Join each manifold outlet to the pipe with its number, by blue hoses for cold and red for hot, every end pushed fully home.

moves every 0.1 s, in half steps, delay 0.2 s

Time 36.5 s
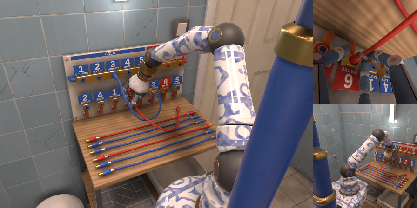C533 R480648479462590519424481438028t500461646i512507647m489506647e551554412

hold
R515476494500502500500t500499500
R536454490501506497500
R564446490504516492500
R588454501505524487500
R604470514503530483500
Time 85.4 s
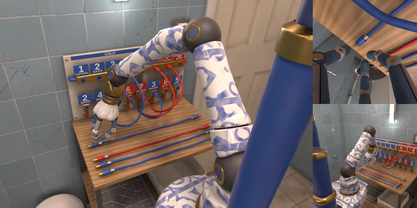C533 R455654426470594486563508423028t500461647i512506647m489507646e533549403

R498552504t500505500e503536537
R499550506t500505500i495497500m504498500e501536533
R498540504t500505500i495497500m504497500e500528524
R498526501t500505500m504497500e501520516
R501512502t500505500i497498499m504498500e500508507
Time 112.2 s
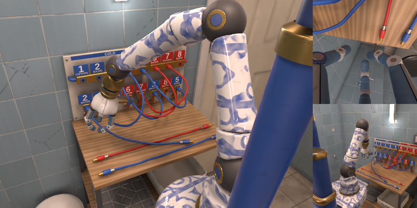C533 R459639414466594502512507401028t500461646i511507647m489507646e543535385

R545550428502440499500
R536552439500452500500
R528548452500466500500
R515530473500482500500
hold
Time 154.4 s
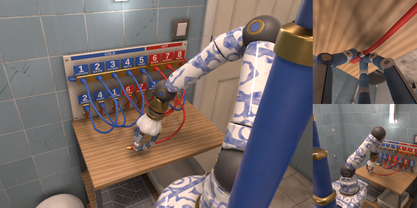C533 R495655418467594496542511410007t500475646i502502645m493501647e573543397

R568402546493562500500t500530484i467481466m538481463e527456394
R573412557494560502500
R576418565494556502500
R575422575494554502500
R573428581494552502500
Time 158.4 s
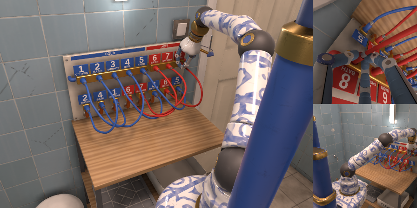C533 R536616508477593528424501434006t500479644i503504645m494504647e573558412

hold
Rt500502497i483488485m521488482
Rt500475499i509503501m494503499
hold
Rt500475498
Rt500495501i505504502m497503501
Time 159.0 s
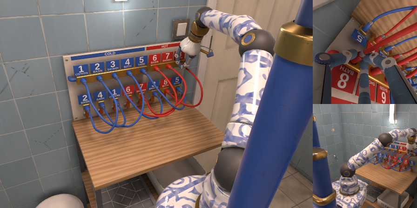C533 R536616507477593528425501434015t500467644i505502645m492502646e574558412

Rt500507502i505503502
Rt500512503i502501501
Rt500507502i501500500
Ri499499499
Rt500499501
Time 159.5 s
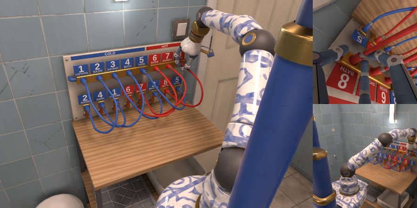C533 R536616507477593528425501434029t500461645i513508647m488506646e574558412

hold
Ri499500500
R499494496t500509500i512507500m487508500
R499468484t500504500i518511500m481511500
R498438465t500497500i522513500m478513500
R492416438t500491500i517510500m483510500
R482408413i511506500
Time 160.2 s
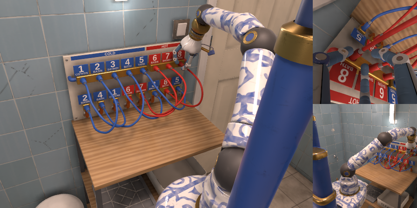C533 R536607502477593528425501434055t500463647i530517647m470517647e574554408

R476414398e500430411
R472422388e496432401
R471428384
R471434387497498499500
R473444404
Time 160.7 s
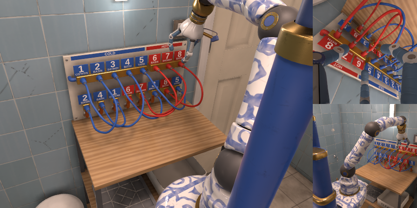C533 R529585474477593529424501435069t500457646i537521646m463521647e572534383

R480456429
R490474461
hold
hold
R500500500
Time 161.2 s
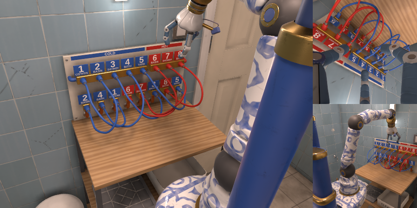C533 R526577461477593528425501434069t500457646i537521646m463521647e564528366

hold
hold
hold
hold
hold
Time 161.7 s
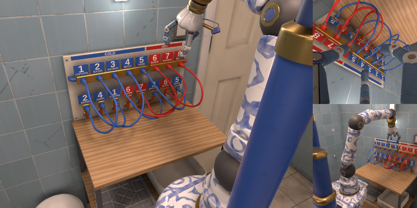C533 R526577461477593527425500434069t500457646i537521646m463521647e564528367

hold
hold
hold
hold
hold
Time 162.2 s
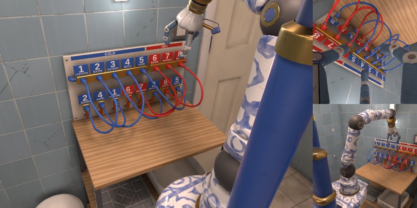C533 R526577461477593527425500434069t500457646i537521646m463521647e564528367

done
